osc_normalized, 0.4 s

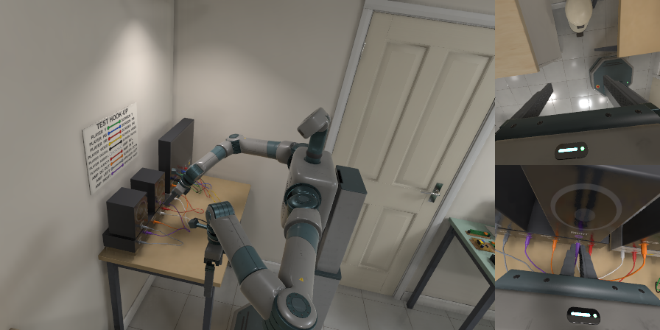R 727 -145 943, 55 0 -84, 0 -100 0, 11. L 332 421 1115, 0 0 -100, 0 -100 0, 128. Base. Camera 209 1126 1918, 8 -88 -46, -98 -16 13

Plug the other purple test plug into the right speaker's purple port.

[0.059, -0.001, 0.000, 0.000, 0.000, 0.000, 0.99, 0.000, 0.000, 0.000, 0.000, 0.000, 0.000, -1.00, 0.000, 0.000, 0.000]
